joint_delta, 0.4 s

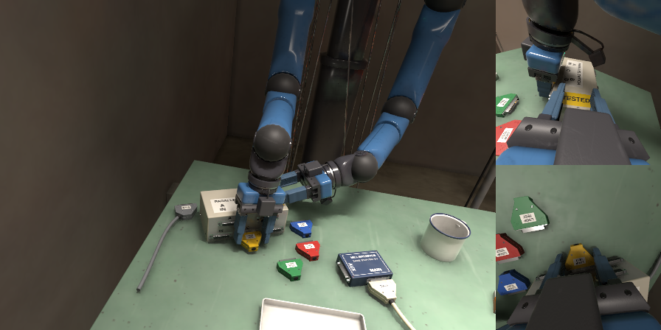R joints 3 37 59 -3 -86 -25, 684 -264 31, 17 -7 -98, 36 -92 13, 55. L joints -28 23 64 71 -44 -77, 584 -220 92, 32 -91 -26, -94 -33 0, 50. Torso joints 673. Camera 1300 -271 584, -86 -3 -51, -9 99 10

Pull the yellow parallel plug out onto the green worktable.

R500507484501517502487 L499507464508507477500 T499
